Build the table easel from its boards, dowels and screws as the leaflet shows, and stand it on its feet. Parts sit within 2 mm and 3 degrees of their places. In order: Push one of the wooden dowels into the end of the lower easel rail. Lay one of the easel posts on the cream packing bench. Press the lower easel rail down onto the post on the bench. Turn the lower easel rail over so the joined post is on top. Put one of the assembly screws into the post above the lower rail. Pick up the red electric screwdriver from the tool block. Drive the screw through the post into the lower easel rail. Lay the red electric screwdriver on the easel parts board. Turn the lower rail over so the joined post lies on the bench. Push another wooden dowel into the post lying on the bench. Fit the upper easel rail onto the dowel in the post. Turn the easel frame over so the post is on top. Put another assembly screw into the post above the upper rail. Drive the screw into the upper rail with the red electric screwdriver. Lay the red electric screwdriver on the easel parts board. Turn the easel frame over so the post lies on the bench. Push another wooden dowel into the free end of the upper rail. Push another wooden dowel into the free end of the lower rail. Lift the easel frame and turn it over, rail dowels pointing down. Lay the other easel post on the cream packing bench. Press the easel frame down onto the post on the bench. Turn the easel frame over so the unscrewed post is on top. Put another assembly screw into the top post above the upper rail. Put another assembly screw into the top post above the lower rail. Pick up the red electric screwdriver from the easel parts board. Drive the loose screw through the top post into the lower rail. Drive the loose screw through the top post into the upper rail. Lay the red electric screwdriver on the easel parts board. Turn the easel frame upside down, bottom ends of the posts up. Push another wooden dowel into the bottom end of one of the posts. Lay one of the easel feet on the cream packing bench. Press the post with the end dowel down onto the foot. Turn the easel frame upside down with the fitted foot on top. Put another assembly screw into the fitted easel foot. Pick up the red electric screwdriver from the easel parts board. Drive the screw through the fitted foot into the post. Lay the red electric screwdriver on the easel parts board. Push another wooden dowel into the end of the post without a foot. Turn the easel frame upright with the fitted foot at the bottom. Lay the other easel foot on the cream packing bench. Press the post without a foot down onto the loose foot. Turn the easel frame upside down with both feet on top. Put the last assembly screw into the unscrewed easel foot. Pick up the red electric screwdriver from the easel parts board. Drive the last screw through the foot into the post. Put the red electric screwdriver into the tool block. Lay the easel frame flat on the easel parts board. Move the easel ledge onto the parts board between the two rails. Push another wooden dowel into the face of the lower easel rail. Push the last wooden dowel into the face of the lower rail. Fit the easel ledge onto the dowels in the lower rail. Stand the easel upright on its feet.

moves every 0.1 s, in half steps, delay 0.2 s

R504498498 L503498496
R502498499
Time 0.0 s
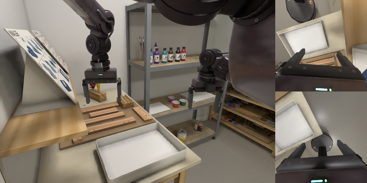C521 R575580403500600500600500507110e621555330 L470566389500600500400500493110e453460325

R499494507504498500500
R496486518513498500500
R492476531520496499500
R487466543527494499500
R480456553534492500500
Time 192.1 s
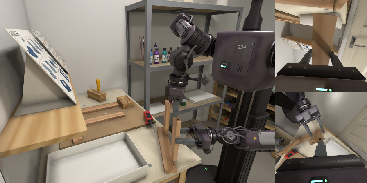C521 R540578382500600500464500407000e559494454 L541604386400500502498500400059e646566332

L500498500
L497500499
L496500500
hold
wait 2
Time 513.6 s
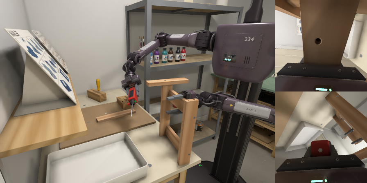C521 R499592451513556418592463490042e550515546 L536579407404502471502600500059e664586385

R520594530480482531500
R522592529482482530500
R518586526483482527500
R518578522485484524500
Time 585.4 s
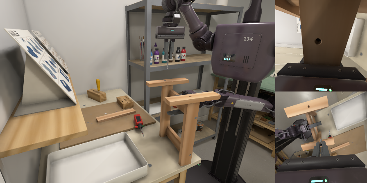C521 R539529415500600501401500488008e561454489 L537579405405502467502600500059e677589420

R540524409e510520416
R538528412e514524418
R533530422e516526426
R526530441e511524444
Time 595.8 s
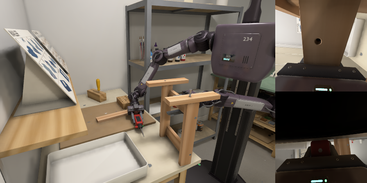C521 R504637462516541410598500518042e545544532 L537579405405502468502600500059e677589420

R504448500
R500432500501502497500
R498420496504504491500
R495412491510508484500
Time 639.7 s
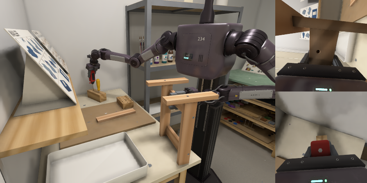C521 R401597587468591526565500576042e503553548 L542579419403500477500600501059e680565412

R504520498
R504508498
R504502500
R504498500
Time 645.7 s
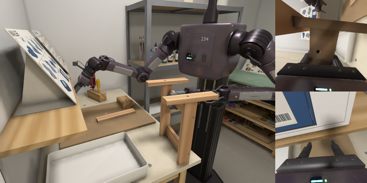C521 R409585461437575479469500595066e513572516 L541579418403500477500600501059e681569414

L479498511 B494511500
L475498513 B493512500
L475498513 B493513500
L475498513 B493514500
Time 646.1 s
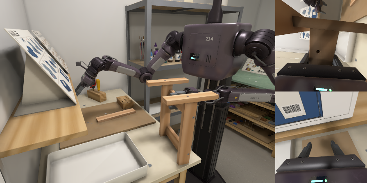C521 R414585459437575479469500595066e519572514 L541579419403500476500600501059e682573415

L473498514 B492514500
L473498512 B492514499
L473498514 B492514499
L472498515 B492514500
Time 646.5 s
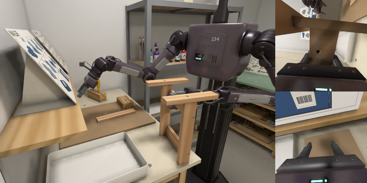C521 R420585457437575479469500595066e525572511 L541579419403500476500600501059e682578416

L472498515 B492514500
L473498514 B492514500
L473498514 B492514500
L473498514 B493514500
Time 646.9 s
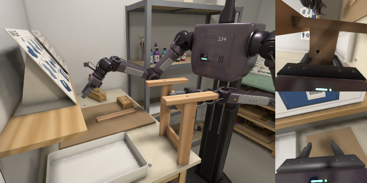C521 R427585454437575480470500595066e532572508 L541579419403500476500600501059e682581417

L475498513 B493513499
L477498512 B493513499
L479498511 B493512500
L481498510 B494511500
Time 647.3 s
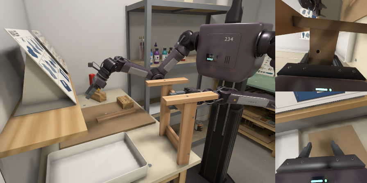C521 R433585452437575480470500595066e538572506 L541579419403500476500600501059e683584418

L481498510500500500500 B494510500
L482498509 B495509500
L487498509 B496508500
L488498507 B496507500
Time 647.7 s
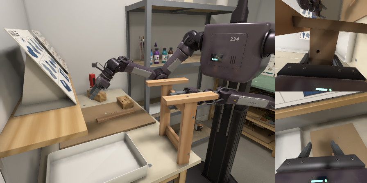C521 R438585450437575480470500595066e543572503 L541579419403500476500600501059e683585418

L489498506 B496506500
L494498505 B497505500
L497498504 B498504500
L498498501
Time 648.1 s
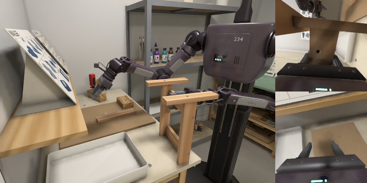C521 R441585448437575480470500595066e546572502 L541579419403500476500600501059e683586418

L500498500
hold
hold
hold
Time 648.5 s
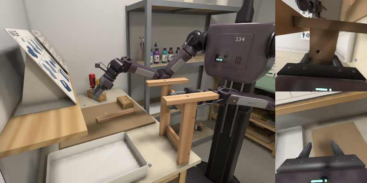C521 R442585448437575480470500595066e546572502 L541579419403500476500600501059e683586419

hold
Re489488513
Re477474530
Re471466540
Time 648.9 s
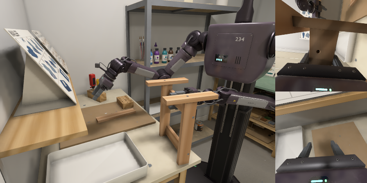C521 R442585448437575480470500595066e546571503 L541579419403500476500600501059e683586419

Re471462540
Re471458540
Re472454537
Re473452535
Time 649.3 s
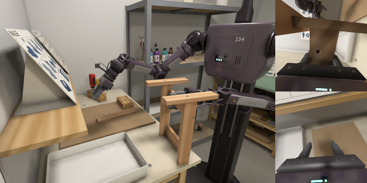C521 R442585448436574480470500595066e540563512 L541579419403500476500600501059e683586419

Re476450531
Re476448528
Re479448525
Re481450519
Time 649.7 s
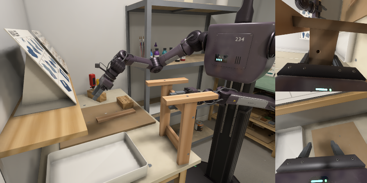C521 R442585448436575480470500595066e534552520 L541579419403500476500600501059e683586418

Re482452516
Re484454513
Re485454510
R504496498e487454509
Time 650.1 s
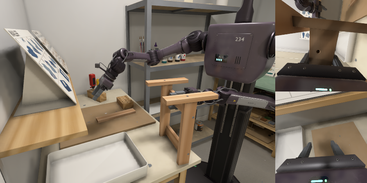C521 R442585448436575480470500595066e530541524 L541579419403500476500600501059e683586418

Re488460504
Re489462501
Re490464498
Re491462500
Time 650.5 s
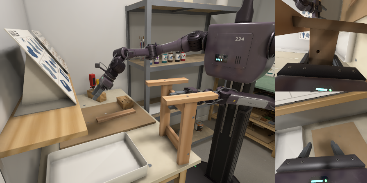C521 R442585448437575480470500595066e528532526 L541579419403500476500600501059e683586418

Re491462496
Re493464499
Re493464495
Re493466495
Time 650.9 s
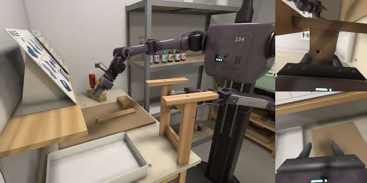C521 R442585448437575480470500595066e526524526 L541579419403500476500600501059e683586418

Re494468492
Re494468489
hold
hold
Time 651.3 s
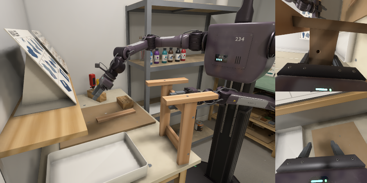C521 R442585448437575480470500595066e525516525 L541579419403500476500600501059e683585418

hold
R503498501
hold
R504498503
R508502507501500497500
R515510515503498492500
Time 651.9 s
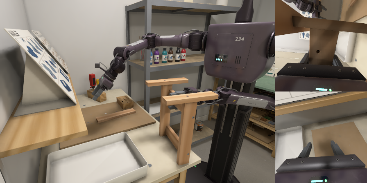C521 R442585448437575480470500595066e525516525 L541579419403500476500600501059e683585418

R523522531508496485500e500494504
R531534547511494478500e502496508
R541544560512492471500e504498512
R547552572514490466500
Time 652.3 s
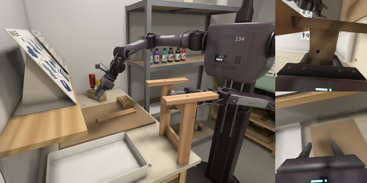C521 R445589453444581482468499595066e526515527 L541579419403500476500600501059e683585418

R548550574514490463500
R552554577516490462500
R552552574514490463500
R551552575515490465500
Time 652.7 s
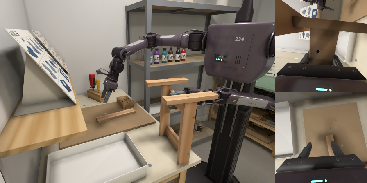C521 R454600469467594488460498592066e527516529 L541579419403500476500600501059e683586418

R543544565513492468500
R539534552511494474500
R528522537509496482500
R517512523506498490500
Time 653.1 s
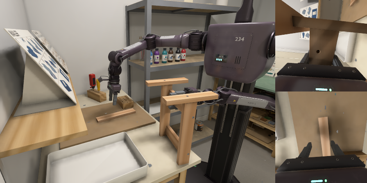C521 R464612484493600496454500589066e526518526 L541579419403500476500600501059e683586418

R510504511
hold
R502496499500500500500
hold
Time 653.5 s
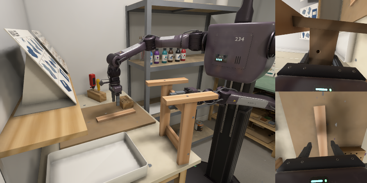C521 R467614489499600500452500588066e526518526 L541579419403500476500600501059e683586418

R502498499
hold
hold
R503498501
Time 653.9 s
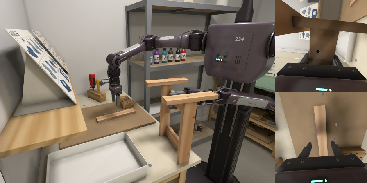C521 R467614489500600500452500588066e526518525 L541579419403500476500600501059e683586418

hold
R503498501
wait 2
R503506501e493496490
R503516501
R503532501
R502546504
